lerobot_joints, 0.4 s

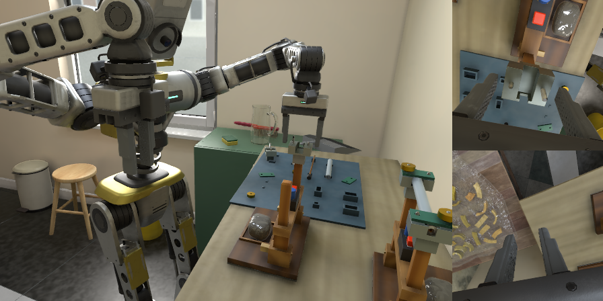R joints 139 60 -117 98 -65 104 -157, 403 -330 342, 0 0 -100, -20 98 0, 29. L joints 117 35 -105 94 -68 91 -16, 456 154 269, 0 1 -100, -95 -31 0, 74. Torso joints 465. Base. Camera 790 -615 532, -57 75 -34, 79 61 2
{"right_j1.pos": 138.8, "right_j2.pos": 60.5, "right_j3.pos": -116.8, "right_j4.pos": 97.8, "right_j5.pos": -65.5, "right_j6.pos": 103.5, "right_j7.pos": -157.0, "right_grip.pos": 27, "left_j1.pos": 117.0, "left_j2.pos": 35.4, "left_j3.pos": -104.9, "left_j4.pos": 93.8, "left_j5.pos": -68.4, "left_j6.pos": 90.8, "left_j7.pos": -16.3, "left_grip.pos": 67, "t1.pos": 465.1, "forward.pos": 0.0, "left.pos": 0.0, "turn_left.pos": 0.0}

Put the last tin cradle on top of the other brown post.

{"right_j1.pos": 138.8, "right_j2.pos": 60.5, "right_j3.pos": -116.8, "right_j4.pos": 97.9, "right_j5.pos": -65.5, "right_j6.pos": 103.5, "right_j7.pos": -156.9, "right_grip.pos": 27, "left_j1.pos": 121.2, "left_j2.pos": 35.0, "left_j3.pos": -103.9, "left_j4.pos": 91.0, "left_j5.pos": -64.7, "left_j6.pos": 95.4, "left_j7.pos": -16.6, "left_grip.pos": 67, "t1.pos": 465.3, "forward.pos": 0.0, "left.pos": 0.0, "turn_left.pos": 0.0}
